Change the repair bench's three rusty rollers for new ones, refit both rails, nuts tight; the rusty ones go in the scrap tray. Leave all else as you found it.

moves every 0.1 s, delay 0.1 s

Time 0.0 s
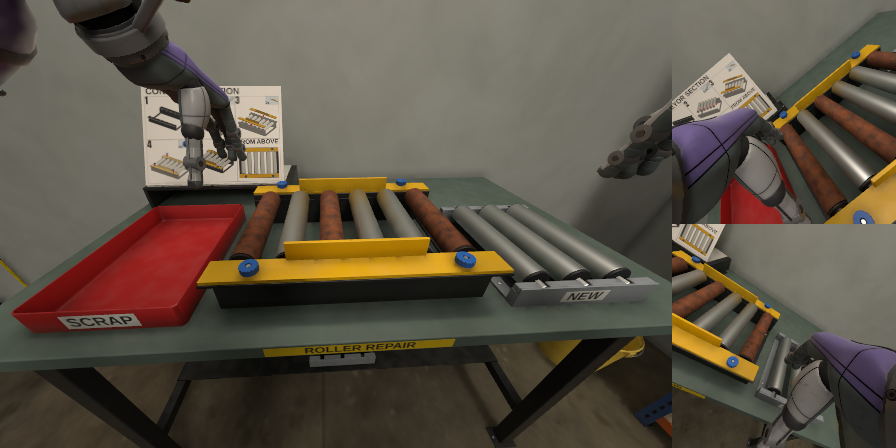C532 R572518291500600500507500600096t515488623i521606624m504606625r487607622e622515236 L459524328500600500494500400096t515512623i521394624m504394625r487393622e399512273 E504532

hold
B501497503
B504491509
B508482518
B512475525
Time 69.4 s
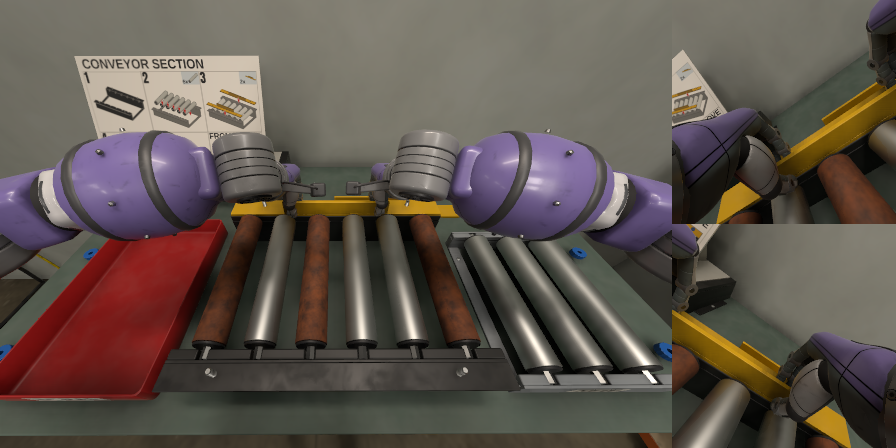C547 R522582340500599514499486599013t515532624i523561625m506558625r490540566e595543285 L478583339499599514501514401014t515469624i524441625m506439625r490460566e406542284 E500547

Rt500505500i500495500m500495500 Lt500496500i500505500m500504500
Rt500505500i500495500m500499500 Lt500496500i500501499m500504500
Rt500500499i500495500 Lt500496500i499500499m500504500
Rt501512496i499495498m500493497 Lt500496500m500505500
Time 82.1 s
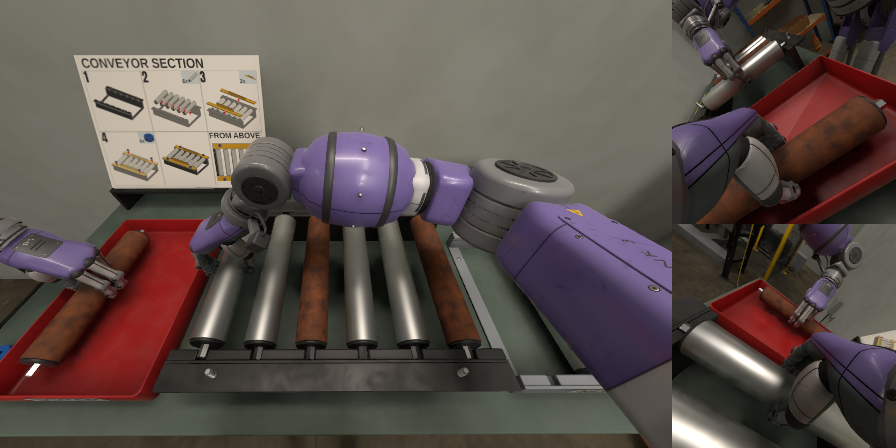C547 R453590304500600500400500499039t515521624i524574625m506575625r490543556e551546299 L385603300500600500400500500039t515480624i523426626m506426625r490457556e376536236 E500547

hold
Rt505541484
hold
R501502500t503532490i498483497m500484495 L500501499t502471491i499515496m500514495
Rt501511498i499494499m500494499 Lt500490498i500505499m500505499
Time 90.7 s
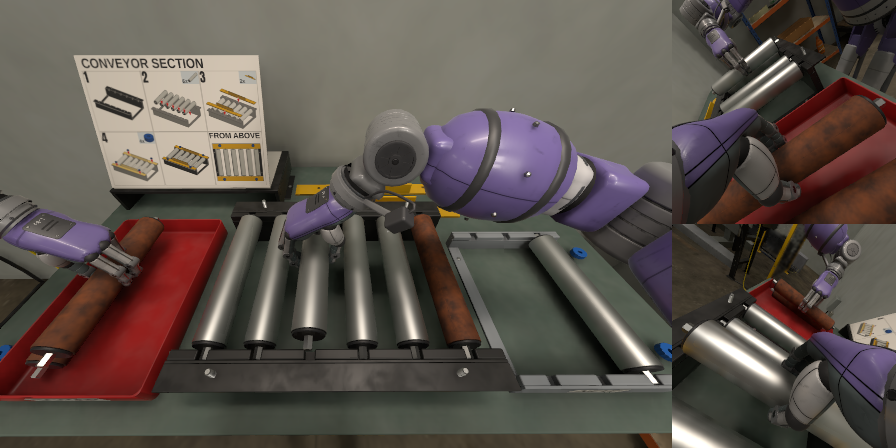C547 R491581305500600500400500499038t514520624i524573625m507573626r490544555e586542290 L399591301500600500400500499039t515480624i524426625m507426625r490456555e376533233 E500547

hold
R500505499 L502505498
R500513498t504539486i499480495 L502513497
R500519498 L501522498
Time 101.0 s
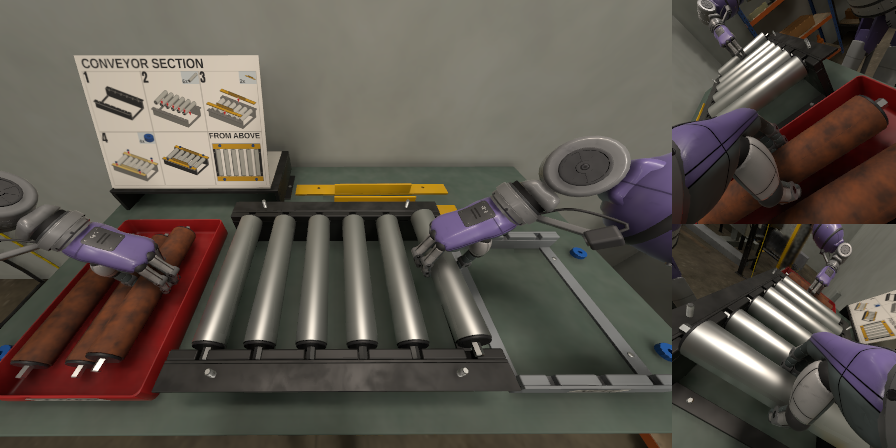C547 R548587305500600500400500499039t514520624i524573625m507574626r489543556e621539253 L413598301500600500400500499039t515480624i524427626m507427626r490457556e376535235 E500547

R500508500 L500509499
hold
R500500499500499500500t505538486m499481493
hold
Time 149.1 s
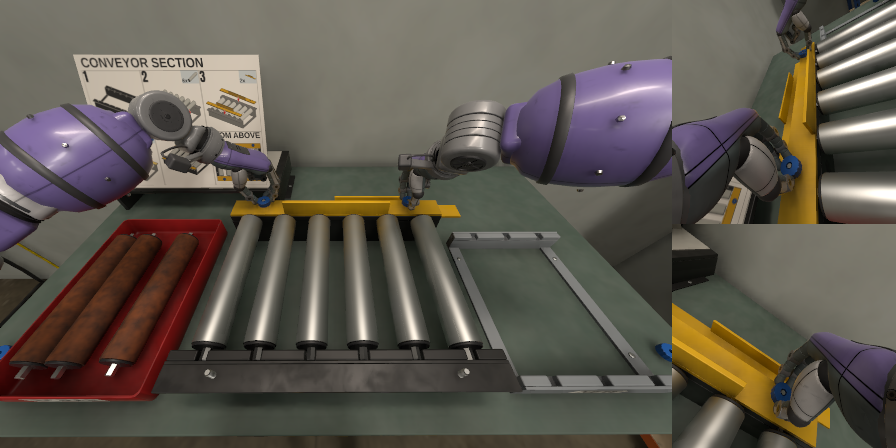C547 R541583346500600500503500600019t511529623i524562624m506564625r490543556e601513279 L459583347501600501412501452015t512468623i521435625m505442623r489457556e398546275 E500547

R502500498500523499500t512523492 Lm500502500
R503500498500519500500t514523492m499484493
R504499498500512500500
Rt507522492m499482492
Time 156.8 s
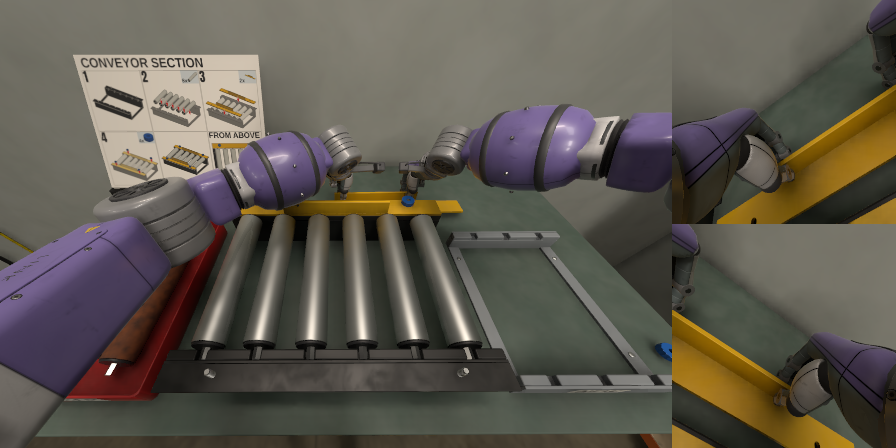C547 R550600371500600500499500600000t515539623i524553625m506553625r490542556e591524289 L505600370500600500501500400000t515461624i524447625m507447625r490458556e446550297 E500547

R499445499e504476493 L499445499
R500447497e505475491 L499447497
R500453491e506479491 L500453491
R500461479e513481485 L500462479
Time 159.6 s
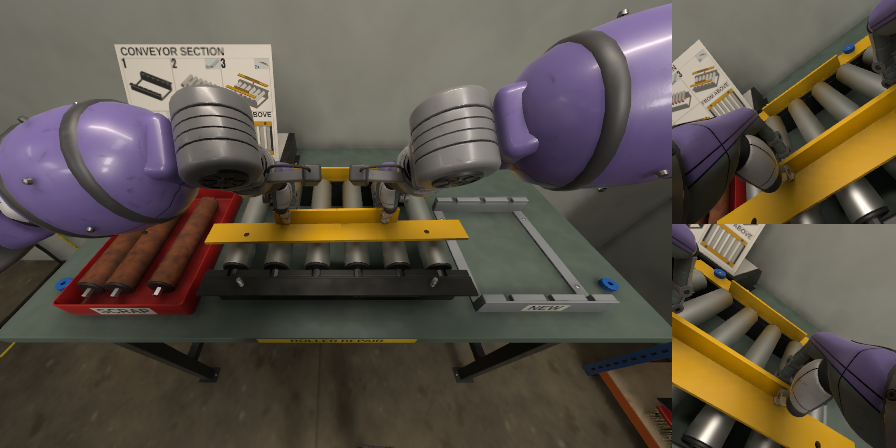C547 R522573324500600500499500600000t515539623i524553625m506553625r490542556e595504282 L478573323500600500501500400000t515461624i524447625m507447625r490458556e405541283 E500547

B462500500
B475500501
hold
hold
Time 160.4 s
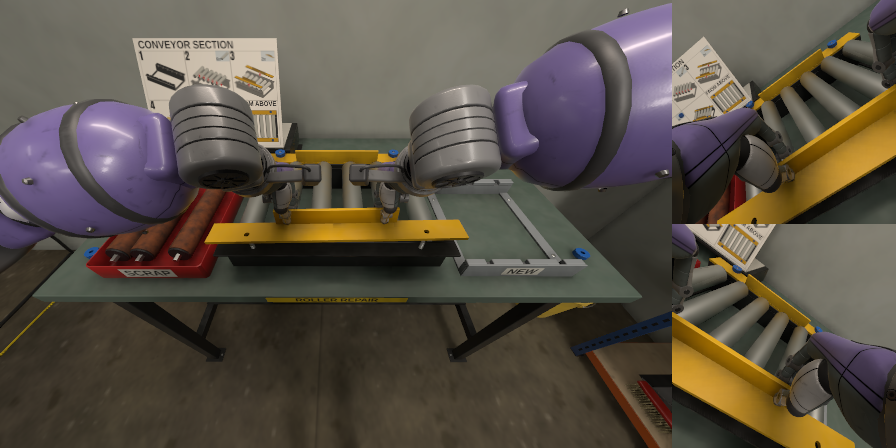C548 R522573324500600500499500600000t515539623i524553625m506553625r490542556e594504281 L478573323500600500501500400000t515461624i524447625m507447625r490458556e405541283 E500547

hold
Rt509550462m497472480r500501500
hold
hold
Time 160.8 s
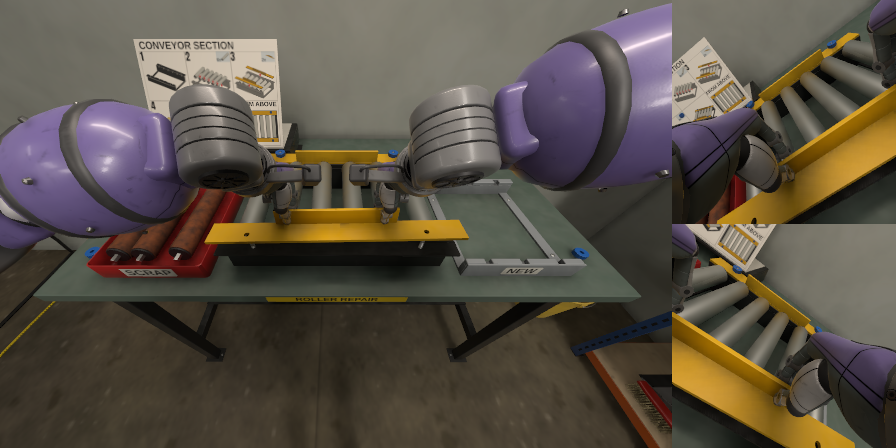C547 R522573324500600500499500600000t515539623i524553625m506553625r490543556e594504282 L478573323500600500501500400000t515461624i524447625m507447625r490458556e405541283 E500547

R501504499502501500500 L501503500502501501500
R502508498503501501500 L502507500503501501500
R501509498502501501500 L501509500502501501500
R501507499 L501507500
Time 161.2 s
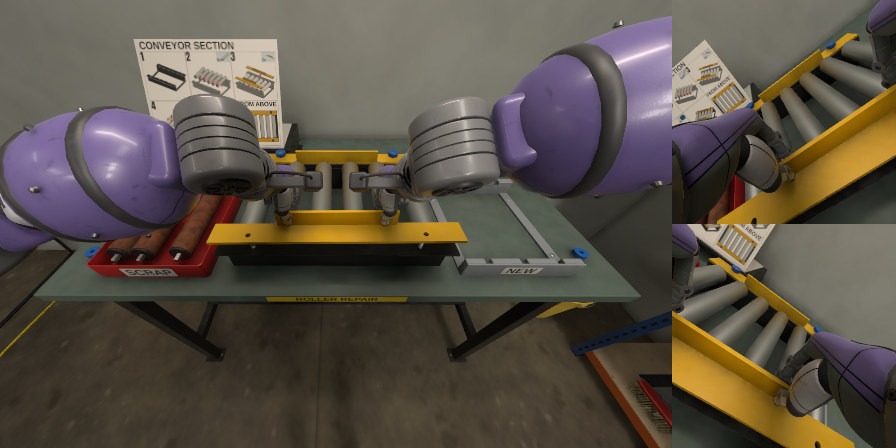C547 R523575323499600503500497600000t515539623i524553625m506553625r490543556e595506282 L478575323499600502500502400000t515461624i524447625m507447625r490458556e405542283 E500547

R500506500 L500506500
R500506500 L500506499
R500507500 L500507499
R500508499 L500509499500500500500
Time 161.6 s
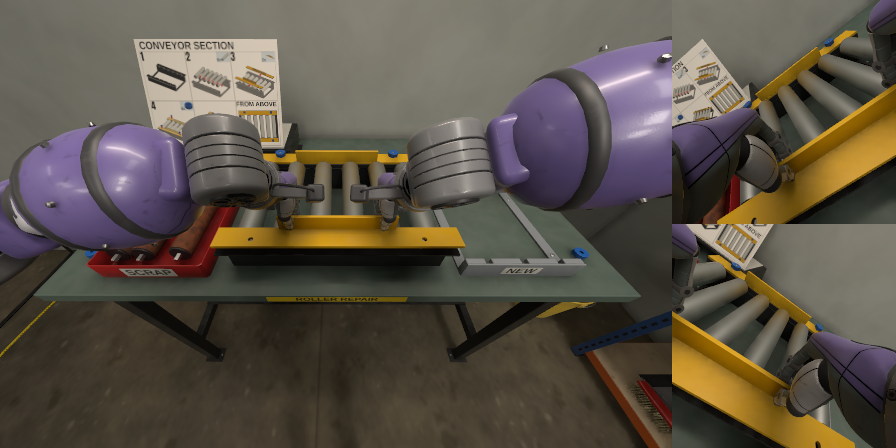C547 R523578323499600503501497600000t515539623i524553625m506553625r490543556e595508283 L478578323499600503499503400000t515461624i524447625m507447625r490458556e405544282 E500547

R500509499501500500500 L500510499t510450462i492530482r500499500
R500509499 L500509499
L500506499
R500501500
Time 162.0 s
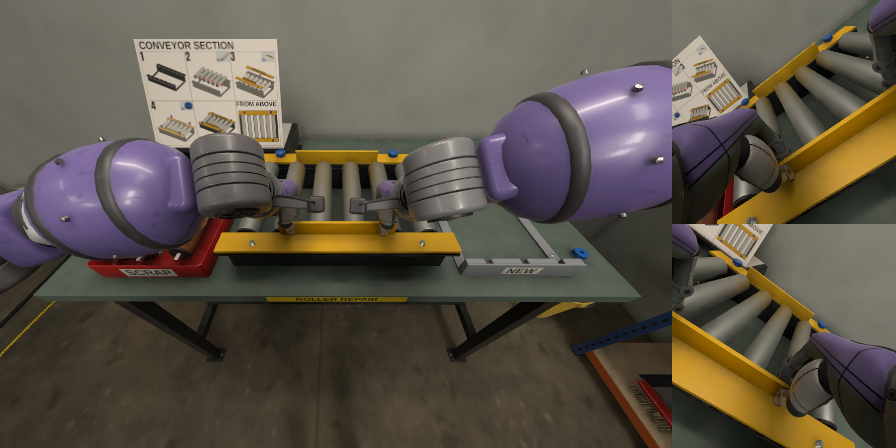C547 R523582323499600504500496600000t515539623i524553625m506553625r490543556e594510284 L478582323499600503499503400000t515461624i524447625m507447625r490457556e405546282 E500547

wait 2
R500500499t507542475i495479489m498478486 L500500499500500500500t507459475i494523488m497522486
Rt502516494i498493497m499492496 Lt502484494i498508497m499508496
R500499500t500499500i500501500m500501500 Lt500501500i500499500m500499500
Rt500499500 Lt500501500i500499500
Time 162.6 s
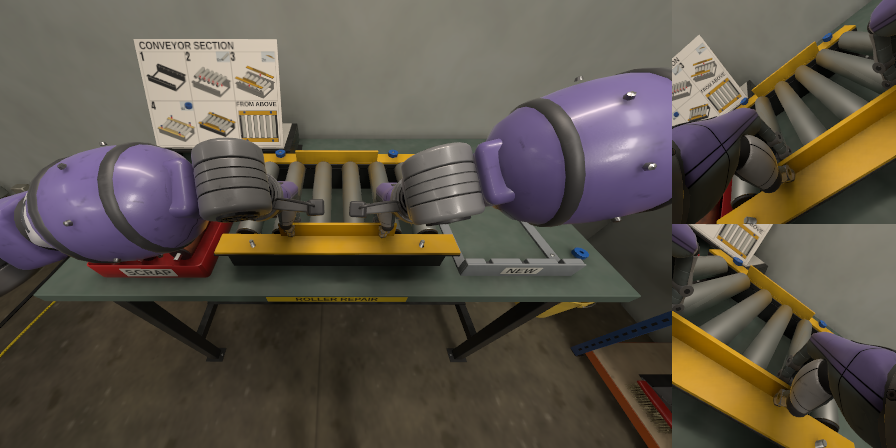C547 R523583323499600504500496600001t515538624i523554625m506554625r490543556e594511284 L478582323499600503500503400001t515462624i524446626m507446626r490457556e405547281 E500547

Rt500499500i500501500m500501500 Lt500501499i500499499m500499499
Rt500499499i500502499m500502499 L500500500t500502499i500499499m500499499
Rt500496499i500506499m500506499r500499501 Lt500505500i500495500m500495500r500501501
Rt500489500i500511500m500511500r500499505 Lt500511501i499488500m500488500r500501505
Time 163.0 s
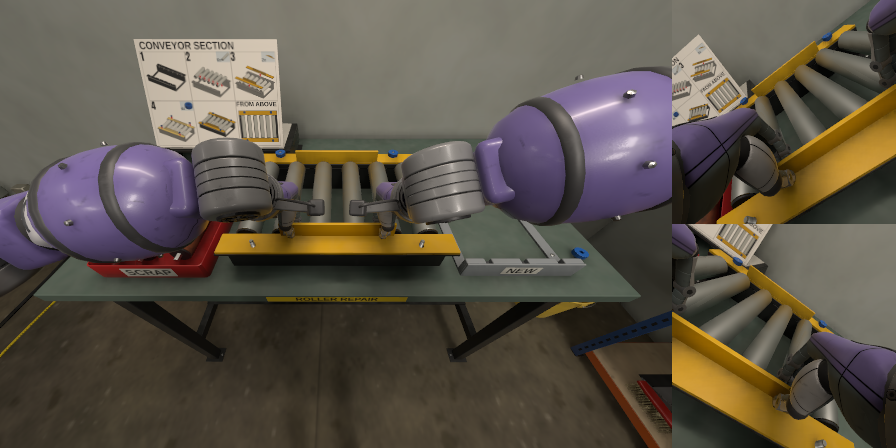C547 R523583324499600504501496600006t515536624i523556625m506557625r490543556e594511284 L478582323499600503499503400006t515464623i524443625m507443625r490457556e405547282 E500547

Rt500485501i500515501m500515501r500497506 Lt500514501i499484500m499484500r500503506
Rt500483501i500517501m500517501r500498507 Lt500516501i500483500m499483500r500502507
Rt500487500i500514500m500514500r500499505 Lt500513500i500487500m500487500r500501505
hold
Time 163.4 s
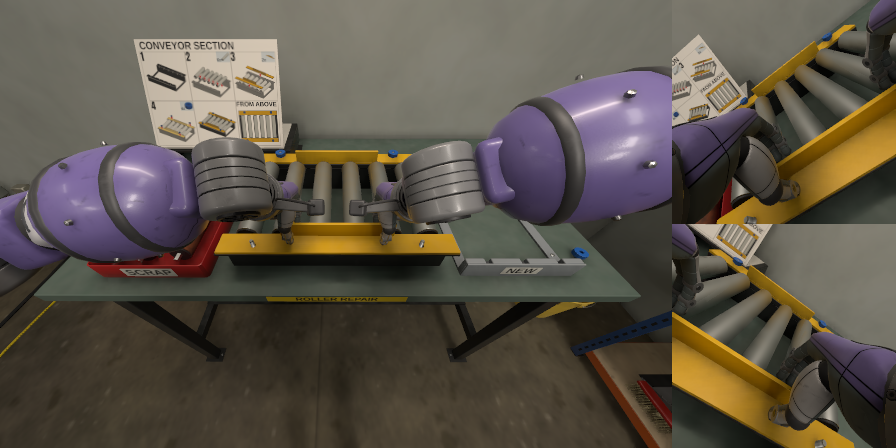C547 R523583324499600504501496600041t515519624i524575626m506575626r490540563e594511284 L478582323499600503499503400041t515481625i524425625m506425625r490460563e405547282 E500547

Rr500500502 Lt500504500m500497500
Lr500500501
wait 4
R500499500 L500499500
R500492500e499493498 L500492500
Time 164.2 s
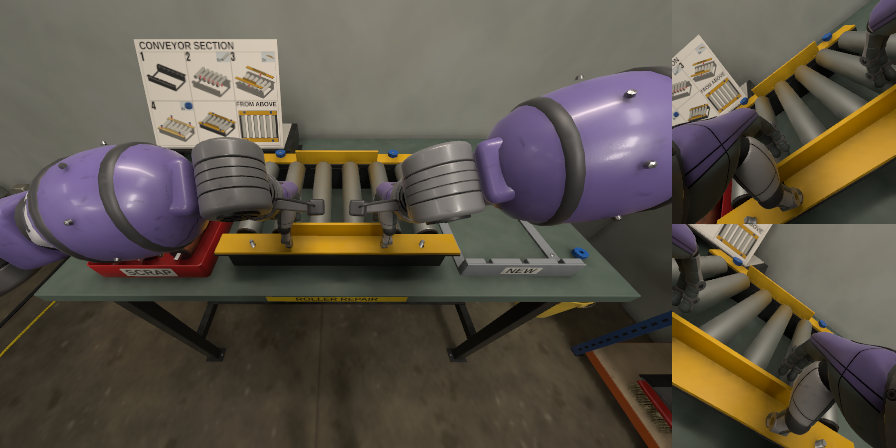C547 R523583324499600504501496600052t514514624i524580625m506581625r490540566e594511284 L478582323499600503499503400052t515487625i523420625m506420625r490460566e405547282 E500547

R501484500e501488495 L499484500
R506476499e507485489 L494477500
R514474500 L486475500
R529483501499501500500 L470484501500499500500
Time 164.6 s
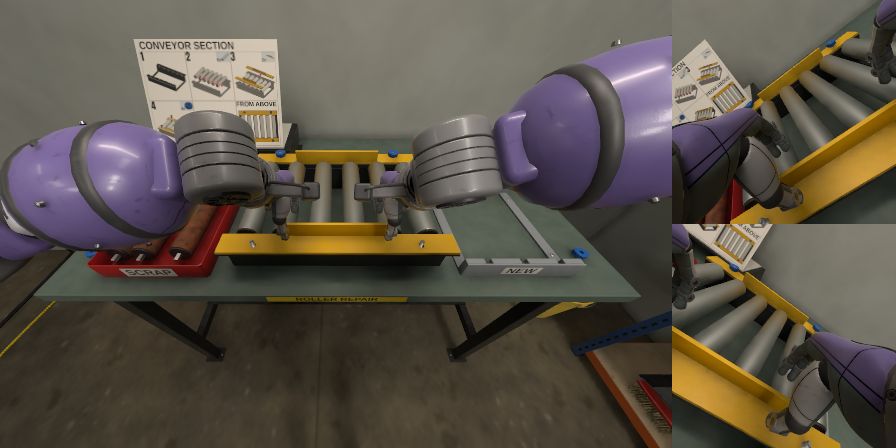C547 R524577323499600504501496600052t514514624i524580625m506581625r490540566e596506282 L477577323499600503499503400052t515487625i523420625m506420625r490460566e404544282 E500547

R545496501499502500500 L455497502500498500500e466491468
R557504501499503500500e544524459 L443505502499497500500
R561507502 L439506502499497500500
R565509502499503499500 L435507502499497500500
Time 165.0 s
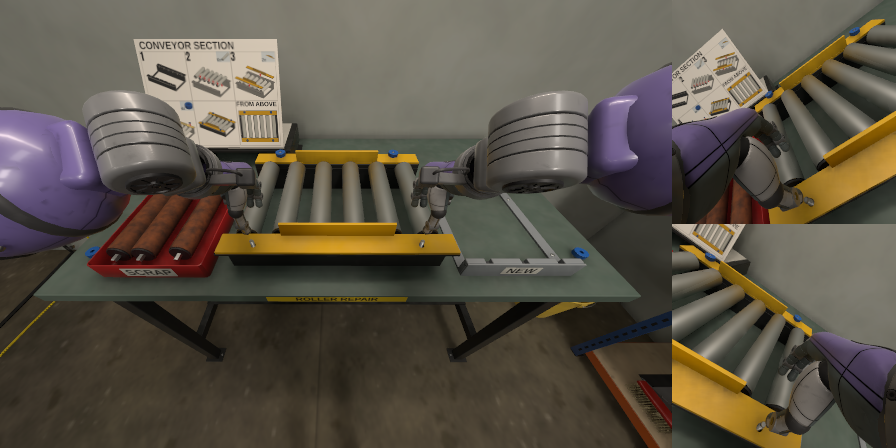C547 R544573324499600503503497600052t515514624i524580625m506581625r490540566e610510269 L457574324499600503503503400052t515487625i523420625m506420625r490460566e392540270 E500547

R564508502499503499500 L435507502500497500500
R563507502499503500500 L436507502500497500500
R564507502 L436508502499497500500
R565508502499502500500 L435507503499497500500
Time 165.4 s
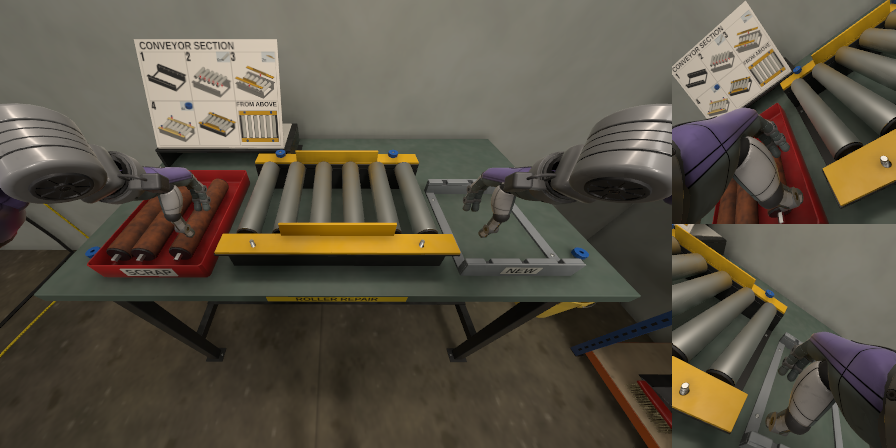C547 R572576326499600502507498600052t515514624i524580625m506581625r490540566e623521248 L430577325499600502507502400052t515487625i523420625m506420625r490460566e379536248 E500547

R563508502499503499500 L437507502500497500500
R562507502500503499500 L437507502500497500500
R563507502500502499500 L436507502500497500500
R564508502499502500500 L436507503500497500500
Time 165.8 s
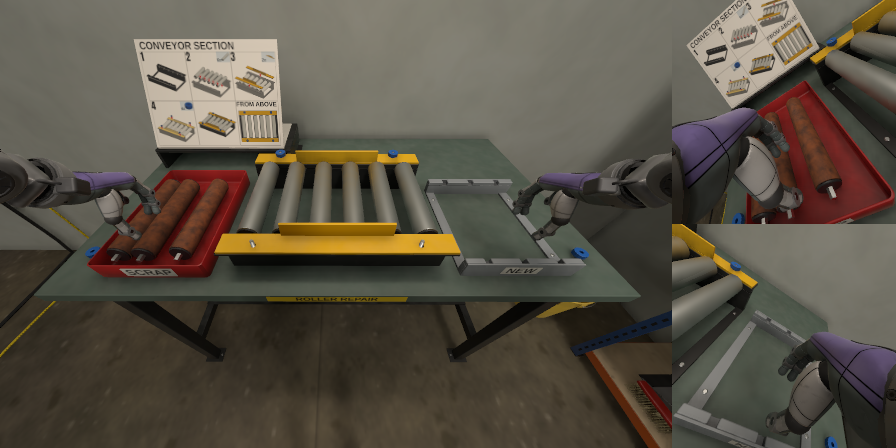C547 R599580326499600502511499599052t515514624i524580625m506581625r490540566e627528233 L402580325500600501511501401052t515487625i523420625m506420625r490460566e375531232 E500547

R565508502499503500500 L436508502500497500500
R563508502499503499500 L437508502500497500500
R561508502500502499500 L438509502499497500500
R554516502500502499500 L445515502
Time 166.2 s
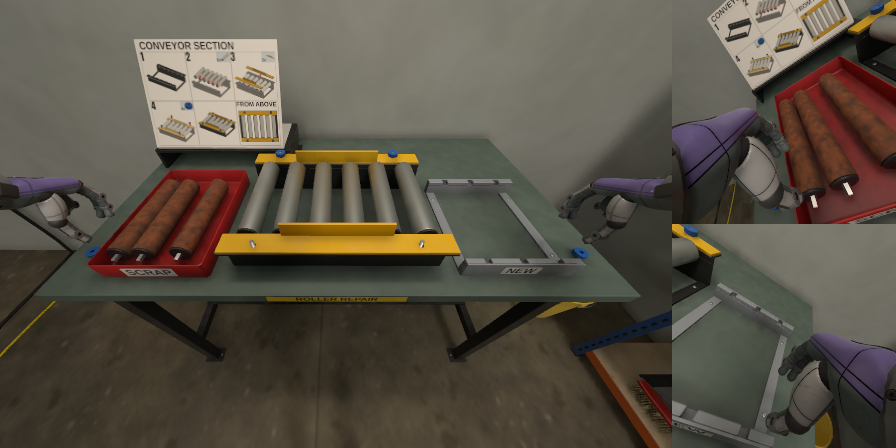C547 R623583327499600500514500599052t515514624i524580625m506581625r490540566e627530229 L378583326500600501514501401052t515487625i523420625m506420625r490460566e375529227 E500547

R546525502500502499500 L454525502500498501500
R533533501 L468534502
R518536501500501500500 L482537501
R508533500 L492532500500499501500
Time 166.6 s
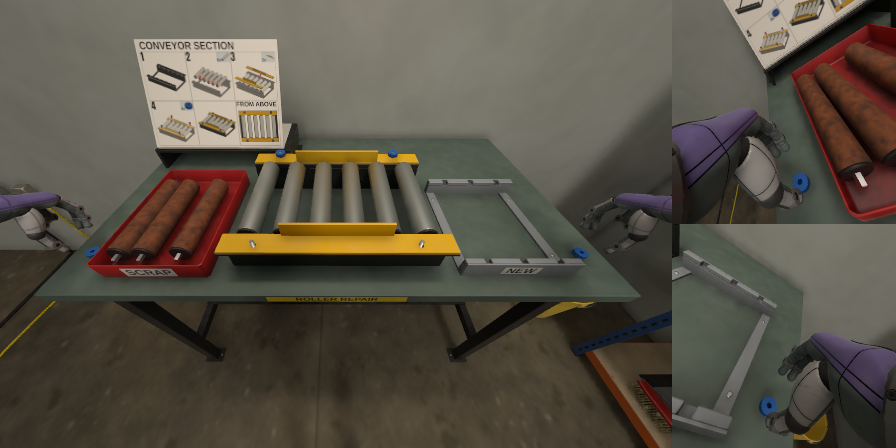C547 R644594328500600500516500599052t515514624i524580625m506581625r490540566e627530232 L358594327500600500517500401052t515487625i523420625m506420625r490460566e375532231 E500547

R501522500 L498522500
R500512499 L500512500
hold
hold
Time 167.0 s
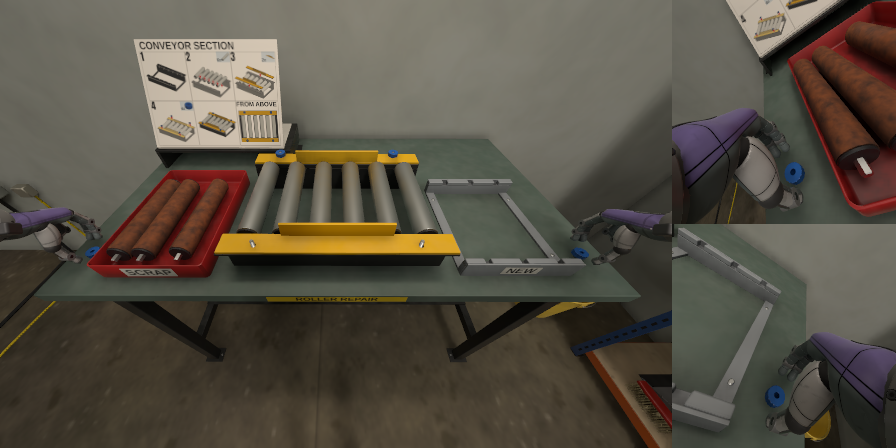C547 R645602328499600500517500599052t515514624i524580625m506581625r490540566e627531235 L356602327500600500518500402052t515487625i523420625m506420625r490460566e376534233 E500547

hold
hold
hold
R500501501
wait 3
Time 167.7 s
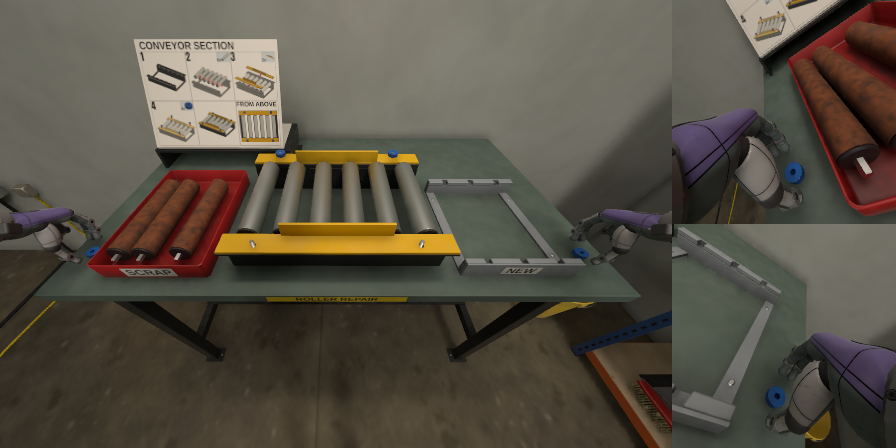C547 R645603328499600500517500599052t515514624i524580625m506581625r490540566e627531236 L356602327500600500518500402052t515487625i523420625m506420625r490460566e376534233 E500547

R500504500t500507500i500494500m500494500 L501505499t500494500i500505500m500506500
R501509499t500512500i500489500m500489500 L501511499t500488500i500511500m500511500
R501512499t500512500i500488500m500488500 L501513500t500488500i500512500m500512500
R501511500t500510500i500488500m500488500 L500512500t500489500i500512500m500512500
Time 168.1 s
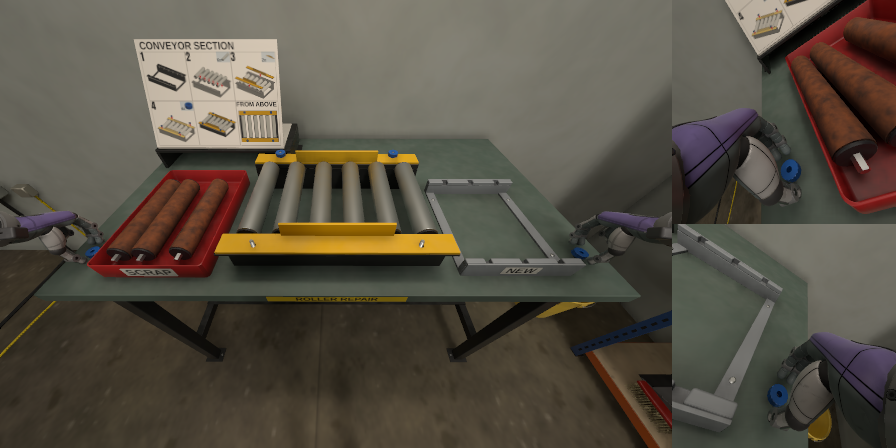C547 R645604328499600500517500599040t515519624i524575625m506575626r490540566e626531236 L357605327500600500518500402041t515481625i523425625m506426625r490460566e376535233 E500547

R500507500t500508500i500495500m500494500 Lt500499500i500501500m500501500
Rt500502501i500495500m500495500 L500503500t500492498i500504499m500504499r500500499
Rt501501499i500498499m500498499 Lt501485495i499507498m500507497r500500497
Rt502509497i499495498m500494497r500500498 Lt502480494i499511497m500511496
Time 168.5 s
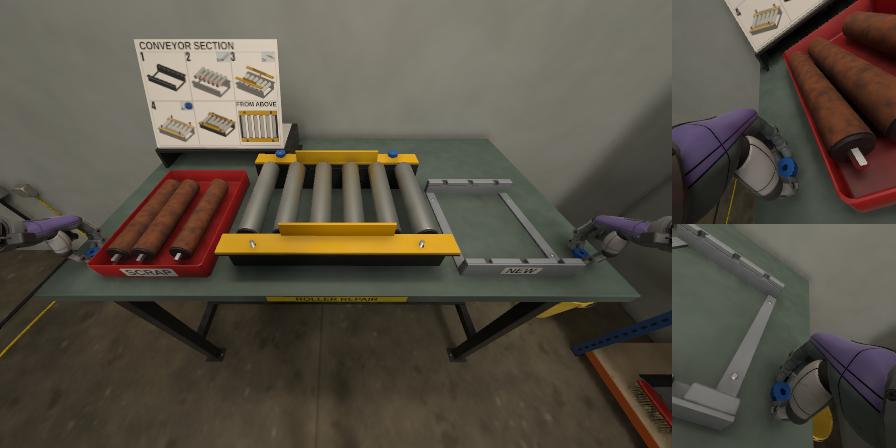C547 R645607328500600500517500599023t514527625i524565626m506565626r490540566e626532237 L357608327500600500518500402023t515471624i524434625m506434625r490460565e376536234 E500547

Rt502517494i499493497m500492496r500500497 Lr500500497
R500500500t502518495i499492498r500500497 Lt501483495r500500497
Rt501518495i499491498m500492497r500500497
Rr500500497 Lr500500497
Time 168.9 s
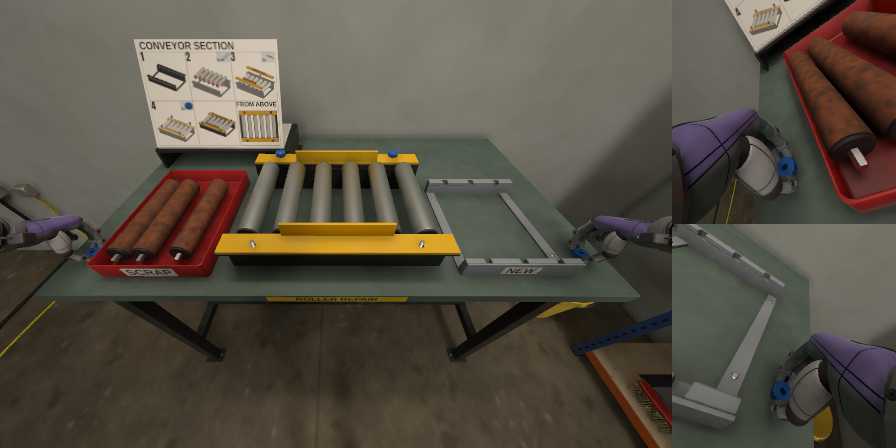C547 R645608328499600500517500599020t515529624i524564625m506564625r490540563e626532237 L357608327500600500518500402020t516470624i524435625m507436625r490460561e376536234 E500547

Rr500500497
Rr500501497 Lr500499497
R500499500 L500499500
R500492500r500501497 L500492500
